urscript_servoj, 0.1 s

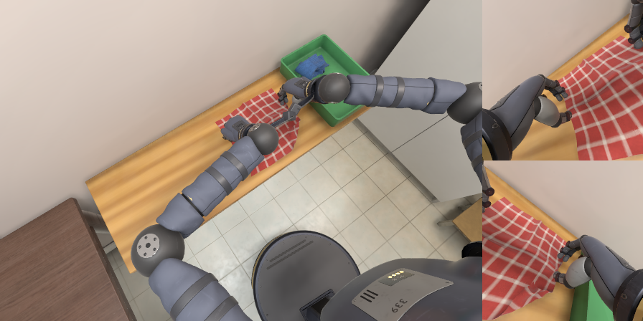R joints 74 40 -83 95 48 -65 57, 624 -154 58, 0 0 -100, 100 10 0, 29, tips 15 25 124, 24 69 125, 7 69 125, -10 40 66, -21 39 60. L joints 77 22 -89 95 41 -82 84, 593 41 58, 1 0 -100, -99 -13 -1, 29, tips 15 -24 125, 24 -69 125, 7 -69 125, -10 -40 65, -21 -39 59. Torso joints 639. Base. Camera 302 192 751, 31 -16 -94, -48 -88 -1
servoj([1.2994, 0.6962, -1.4552, 1.6607, 0.8334, -1.1296, 0.9903]) # right
rq_move(177) # right
set_thumb([0.015, 0.025, 0.124]) # right
set_index([0.024, 0.069, 0.125]) # right
set_middle([0.007, 0.069, 0.125]) # right
set_ring([-0.010, 0.040, 0.066]) # right
set_little([-0.021, 0.039, 0.060]) # right
servoj([1.3501, 0.3873, -1.5495, 1.6521, 0.7142, -1.4319, 1.4634]) # left
rq_move(177) # left
set_thumb([0.015, -0.024, 0.125]) # left
set_index([0.024, -0.069, 0.125]) # left
set_middle([0.007, -0.069, 0.125]) # left
set_ring([-0.010, -0.040, 0.065]) # left
set_little([-0.021, -0.039, 0.059]) # left
set_torso([0.639])
set_base([0.000, 0.000, 0.0000])

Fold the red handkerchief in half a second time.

servoj([1.2976, 0.6931, -1.4551, 1.6669, 0.8322, -1.1303, 0.9900]) # right
rq_move(178) # right
set_middle([0.006, 0.069, 0.125]) # right
set_little([-0.021, 0.039, 0.059]) # right
servoj([1.3469, 0.4012, -1.5468, 1.6701, 0.7154, -1.4379, 1.4689]) # left
set_middle([0.006, -0.069, 0.125]) # left
set_ring([-0.010, -0.040, 0.066]) # left
set_base([0.002, 0.000, -0.0125])
